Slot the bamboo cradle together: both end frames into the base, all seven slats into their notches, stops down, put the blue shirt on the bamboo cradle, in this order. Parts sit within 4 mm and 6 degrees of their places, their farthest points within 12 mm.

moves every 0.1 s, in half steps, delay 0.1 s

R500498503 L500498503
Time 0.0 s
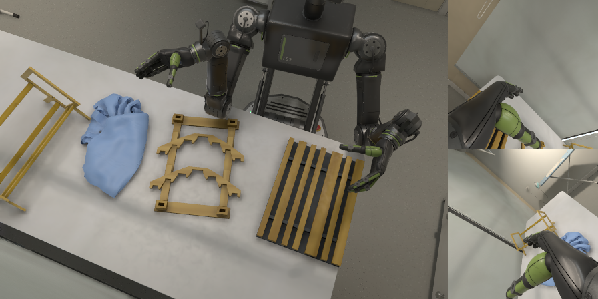C564 R444715419450509414415513551096t515488623i521606624m504606625r487607622l472604602e490784441 L582730354401510489488484598096t515512623i521394624m504394625r487393622l472396602e628793412

Lm500502500
Li498500500m500519499r500511501l500502501
Li496500500m500544485r500542494l502524507
Li495500500m501555462r502563467l506554496
Lm502541456r503551448l507561468
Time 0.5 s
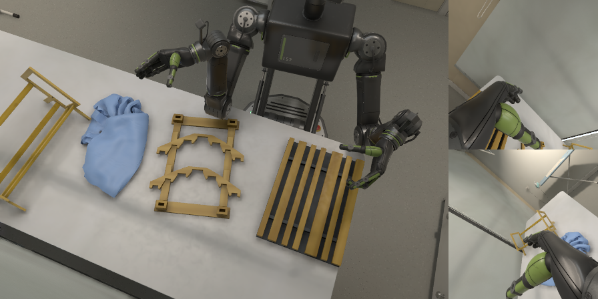C564 R444715419450509414415513551096t515488623i521606624m504606625r487607622l472604602e489784441 L582730354401510489488484598086t515512623i518395624m504428617r487423620l473411608e628793412

Li498500500m502517469r502523457l505538455
Ll501511465
Lm500501494l500500486
Lm500500496r500500498l500499494
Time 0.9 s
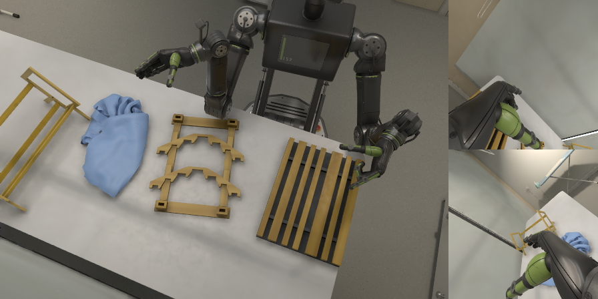C564 R444715419450509414415513551096t515488623i521606624m504606625r487607622l472604602e489784441 L582730354401510489488484598072t515512623i516395624m506456578r490461571l478462564e628793412

Rm500498500 Lr500500498
Ri498500500m500481499r500489501l500498501 Lr500500498
Ri496500500m500456485r500458494l502476507 Lr500500498
Ri495500500m502445462r502437467l506446496
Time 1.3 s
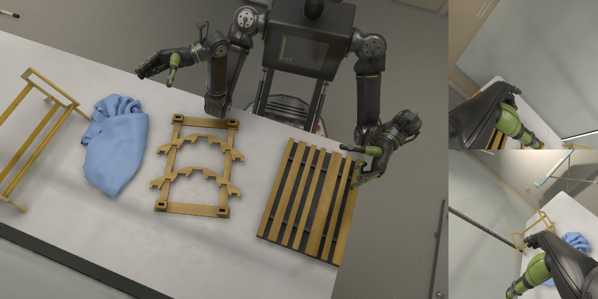C564 R444715419450509414415513551096t515488623i520606624m504594625r487599622l472602603e489784441 L582730354401510489488484598072t515512623i515394624m506456575r490461568l478461560e628793412

Rm502459456r503450448l507439468 Lr500500498
Ri498500500m502483469r502477457l505462455 Lr500499499
Rl501489465 Lr500499499
Rm500499494l500500486
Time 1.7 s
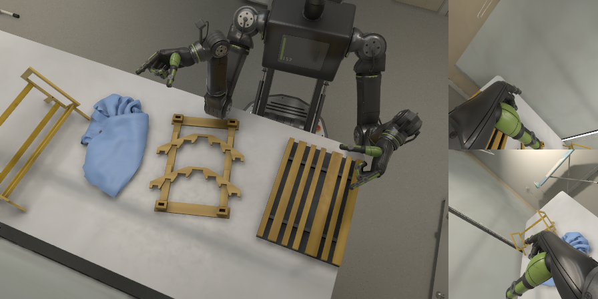C564 R444715419450509414415513551071t515488623i516605624m506544580r490540572l479538570e489784441 L582730354401510489488484598072t515512623i515394624m506456575r490460567l478461560e628793412

Rm500500496r500500498l500501494
R500496503m500500497r500500498 L500494503
R500486503r500500498e500490500 L500486503e500488500
R500476503r500500498e502478501 L500476500e499476502
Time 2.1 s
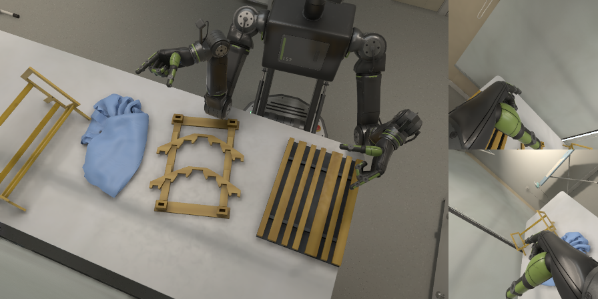C564 R444715419450509414415513551072t515488623i515605624m506544575r490539569l478539560e489783441 L582729354401510489488483598072t515512623i515394624m506456575r490460566l478461560e628793412

R500466503e502468501 L500464500e499466502
R500458500r500500498e500460500 L500456503e500460500
R500448500r500501499e498450496 L500448503e501452496
R500446503r500501499e498448493 L500446503e501452496
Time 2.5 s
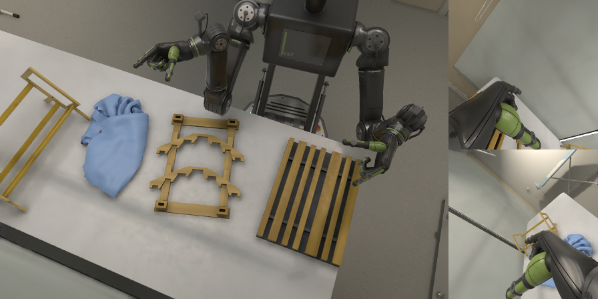C564 R444706419450509414415513551072t515488623i515605624m506544575r490539567l478539560e489776440 L582721354401510489488484598072t515512623i515394624m506456575r490460566l478461560e628786411

R500452503e500454497 L500452503e500456497
R500458503e500460500 L500458503e500460500
R500458503e500460500 L500458503e500460500
R500460503e502462501 L500460503e499462502
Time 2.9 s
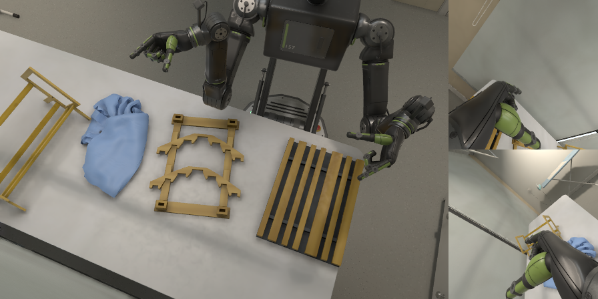C564 R444696419450509414415513551072t515488623i515605624m506544575r490540566l478539560e489765440 L582711354401510489488483598072t515512623i515394624m506456575r490460566l478461560e628775411

R500458503e502462501 L500458503e499460502
R500456503e500460500 L500456503e500458500
R500458503e499462502 L500458503e500460500
R500460503e500462500 L500458503e500460500
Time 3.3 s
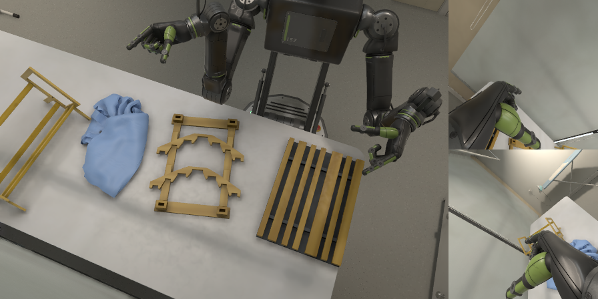C564 R444687419450509414415513551072t515488623i515605624m506544575r490540566l478539560e489756440 L582702354401510489488484598072t515512623i515394624m506456575r490460566l478461560e628766411

R500458503e500462500 L500458503e500460500
R500458503e502460501 L500458503e500460500
R500458503e500460500 L500456503e500460500
R500460503e502464501 L500460503e499462502
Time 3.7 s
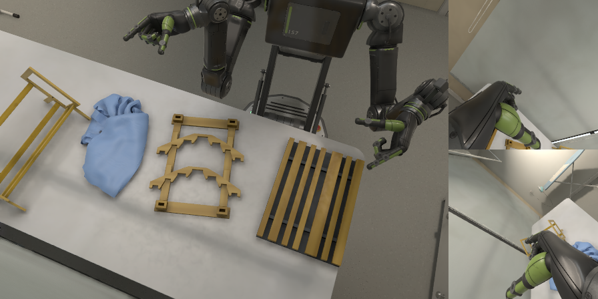C564 R444678419450509414415513551072t515488623i515605624m506544575r490540566l478539560e489748440 L582693354401510489488483598072t515512623i515394624m506456575r490460566l478461560e628758411

R500460503e502462501 L500460503e499462502
R500460503e502462501 L500458503e499460502
R500460503e500464503 L500460503e500462503
R500468503e502472507 L500468503e500468507
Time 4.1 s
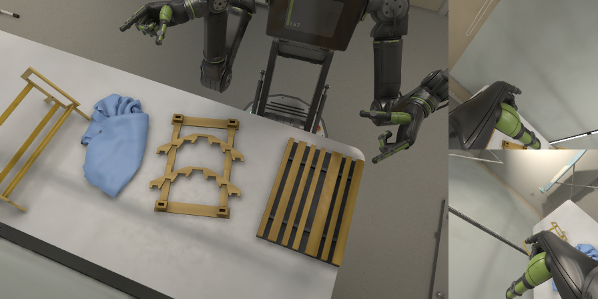C564 R444670419450509414415513551072t515488623i515605624m506544575r490540566l478539560e489739440 L582684354401510489488484598072t515512623i515394624m506456575r490460566l478461560e628749411

R500480503e504484508 L500480503e500478507
R500490503 L500490503
hold
hold
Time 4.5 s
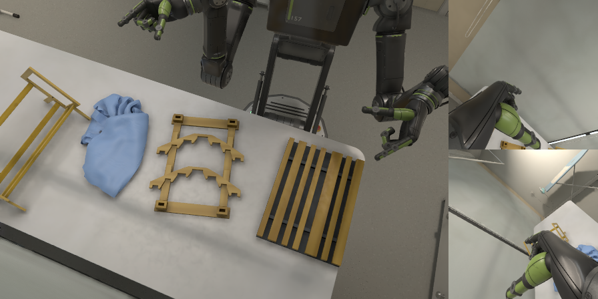C564 R444666419450509414415513551072t515488623i515605624m506544575r490540566l478539560e490735441 L582681354401510489488484598072t515512623i515394624m506456575r490460566l478461560e628744412

hold
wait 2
B503495501
B510486503
B518475505
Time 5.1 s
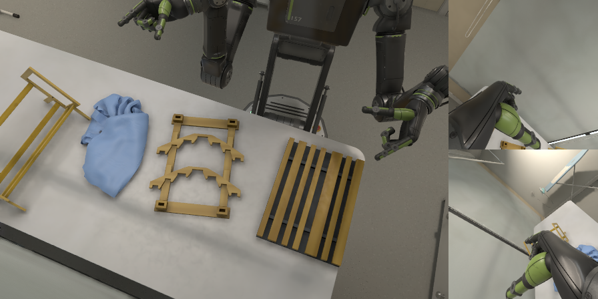C564 R444666419450509414415513551072t515488623i515605624m506544575r490540566l478539560e489735440 L582681354401509489488484598072t515512623i515394624m506456575r490460566l478461560e628744412

B525465507
B530458508
B534453509
B536450510
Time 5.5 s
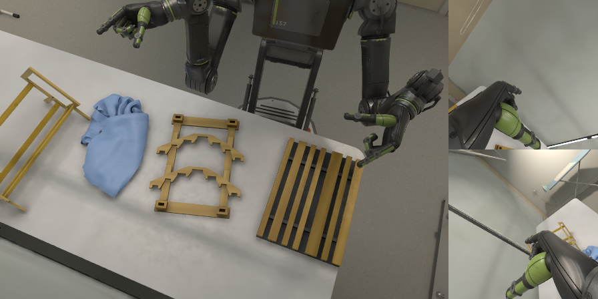C564 R428666411452509413414513549072t515488623i515605624m506544575r490540566l478539560e473735433 L568681348401510487486484598072t515512623i515394624m506456575r490460566l478461560e612744407

B535450510
B533453510
B530459509
R507494508 L506496505 B526465507
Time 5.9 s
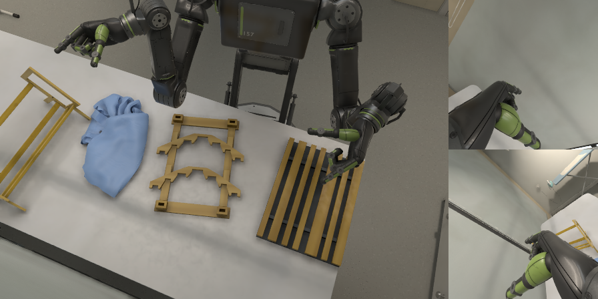C564 R405667397455509411412513546072t515488623i515605624m506544575r490540566l478539560e450734421 L546681339402510484483483597072t515512623i515394624m506456575r490460566l478461560e590744399

B519473505
B511483503
hold
hold
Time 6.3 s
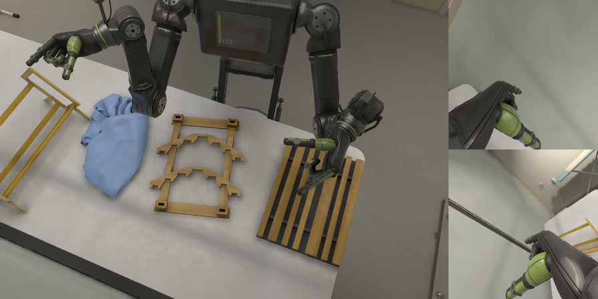C564 R392667389456509411412513545072t515488623i515605624m506544575r490540566l478539560e437734414 L534681333402510482481483597072t515512623i515394624m506456575r490460566l478461560e578744395

hold
hold
hold
hold
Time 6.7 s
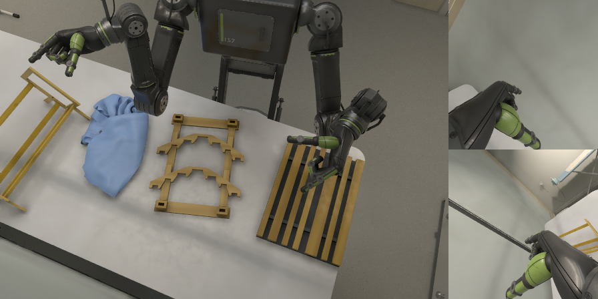C564 R395666390456508411411513545072t515488623i515605624m506544575r490540566l478539560e437734414 L537680334402509482481484597072t515512623i515394624m506456575r490460566l478461560e578744395

hold
hold
hold
hold
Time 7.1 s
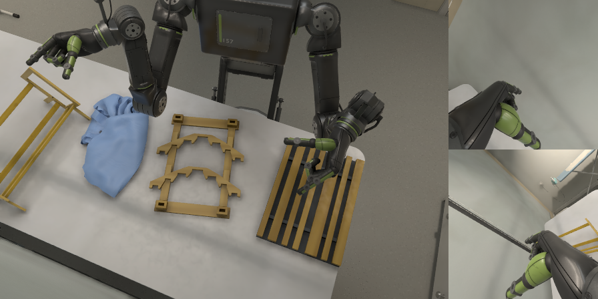C564 R393666390456509411412513545072t515488623i515605624m506544575r490540566l478539560e437734414 L535681333402510482481484597072t515512623i515394624m506456575r490460566l478461560e578744395

R502500501502496501500t500505501i500496501 L505504504497502498500t500494502i500506502
R500504497503492502500 L506514505494504495500t500488501i500511501
R501508496508488506500t500506501i500495501 L512526507489508491500i500512501
R502510494512482507500t500505501i500494501m500500499r500500499l501500499 L518540509484512488500t500489500i500511500
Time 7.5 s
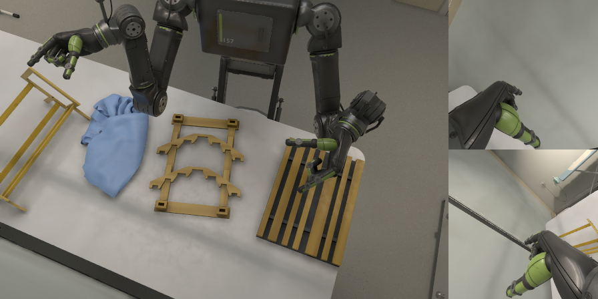C564 R393667389459509409410512542066t515492624i516602625m506544575r490540566l478539560e437735414 L536682334402511484482486597063t515507625i515401626m506456575r490460566l478461560e579745396

R503514492515476509500t500510502i500489502m500500497r500500498l501500498 L526554512479516484500t500489500i500512500
R503518492517472511500t500501500i500499500m500499500r501500500l501500500 L530562513476518482500t500488500i500512500
R503518492517470513500m500500501r500500501e473516525 L530564513477520480500t500488500i500511500
R502518491517468513500r500500501l500500501e454516537 L529562512476520479500t500490500i500505500
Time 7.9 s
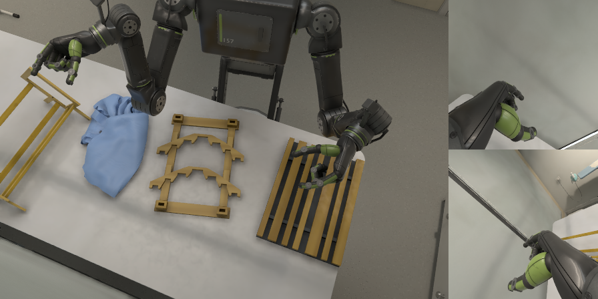C564 R395671387474517405404501527054t515499625i516593626m506544573r490540565l479539559e435737417 L541694336402521492493502600041t515492625i516417626m506456575r490460566l478461560e585751404

R502520494519468512500e458512536 L524558511475520481500t500497500i500504500
R504520498519470512500e475508523 L523554513475520481500t500498500
R509518502516470512500e483506515 L524552511476520479500t500501500i500503500l501500499
R513520503516468512500 L523550510476520479500t500494499i500508499m500500498r500500498l501500498
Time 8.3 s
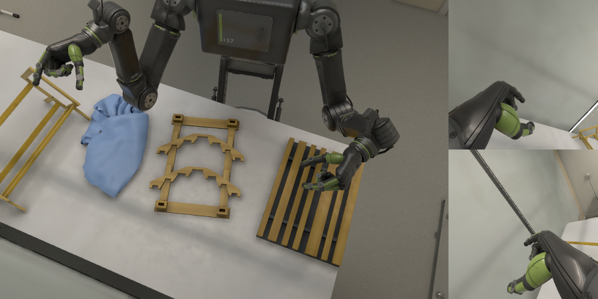C564 R396676385494529405401489503060t515496624i515598625m506544574r490540566l479539560e427740424 L547708339406535502510520598030t515484625i516423626m506456575r490460566l478461560e590755411

R518520506517468513500 L523548510474520478500t500497500i500503500m500500499r500500499l500500499
R520518507517468513500 L520546510473520479500t500499500i500498500r500500501
R520518507516468512500e481502518 L519544512475520481500m500500501r500500501l500500501
R519520505515468514500e466508537 L517544511476518479500
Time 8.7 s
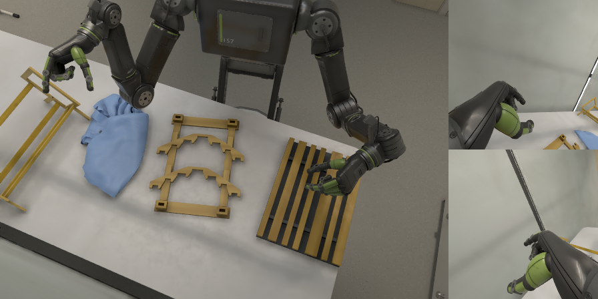C564 R401681386513541410405481477060t515496624i515598625m506544574r490540566l479539560e424741426 L552720341414551508528535589025t515481624i516427625m506456574r490460566l478461559e595755414

R516520502515468514500e455510551 L517542511476518479500
R514520501515468514500e453506557 L516540512476520479500
R514518498513468513500e454504560 L515538509474520478500
R514520495513466513500e455500561 L515538509473520479500
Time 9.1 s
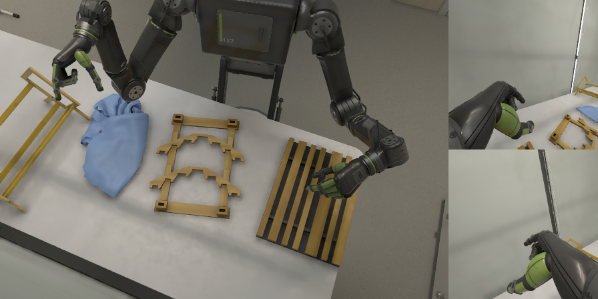C564 R405686387529554421416475452060t515496624i516598625m506544574r490540566l479539560e415742436 L556730343425565509547544577027t515482624i516424625m506456574r490460566l478461560e598755416

R514522495513466513500e458496561 L517538511476522479500
R514520495513466513500e460492562 L515538509476522479500
R515522494513466513500e461486561 L514536511475520481500
R515522494512468514500e466484554 L514538511476520482500
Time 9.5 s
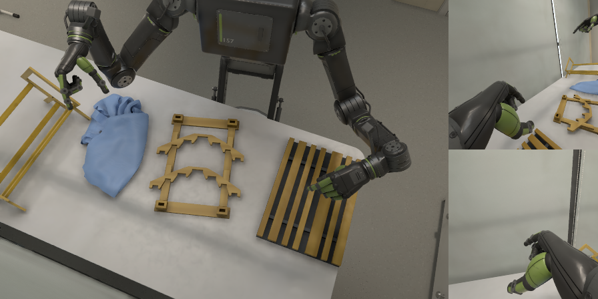C564 R408692386542565436433474430060t515496624i516598625m506544574r490540566l479539560e405742450 L560740344437578506565548559027t515482624i516424625m506456574r490460566l478461560e601754417

R516522495510468513500e478488531 L517538511477522480500
R516524495511466511500 L517536511476522479500
R516524492511466511500 L515538509475522481500
R516524492509466512500 L515538509475522483500
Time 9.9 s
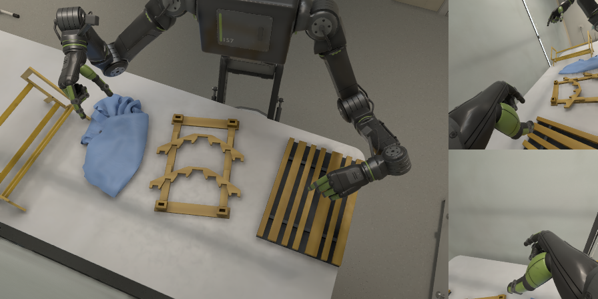C564 R412698385549574454456476413060t515496624i516598625m506544574r490540566l479539560e399739457 L564749346450587500580546538027t515482624i516424625m506456574r490460566l478461560e604753418

R518526493509464512500 L516540512476522482500
R519528495509464512500 L516540515476522482500
R519528495507466510500 L517540513473522482500
R520528493507466510500e485484506 L519542512473522482500
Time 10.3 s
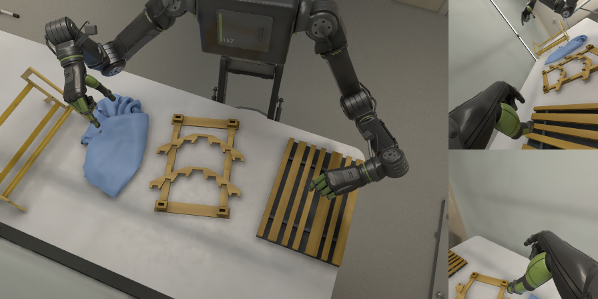C564 R416705384552581474483480403060t515496624i516598625m506544574r490540566l479539560e398737456 L567758348462592491591539515027t515482624i516424625m506456574r490460566l478461560e606753421

R522532491508464509500e485482506 L516542512476522482500
R520534493507464508500e497490490 L517542513476522482500
R523536493507464508500 L519542512476522482500
R527536491507464508500e499492484 L519544512476522482500
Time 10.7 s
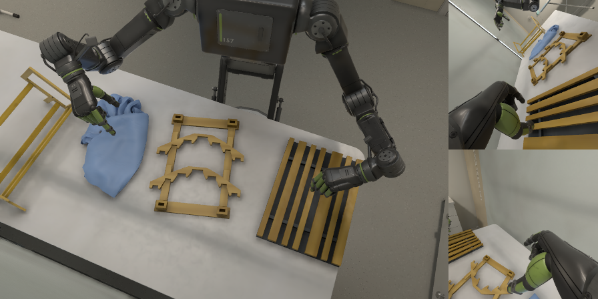C564 R420712383551586493511485402060t515496624i516598625m506544574r490540566l479539560e397734456 L572768350473594479596527493027t515482624i516424625m506456574r490460566l478461560e608753425

R527538491505464506500e495488491 L519542512476522482500
R527542491504464505500e501494486 L517542513476524482500
R529546492504464505500e507500480 L513546513481520485500
R533548490504464505500e505496481 L510550507487514490500
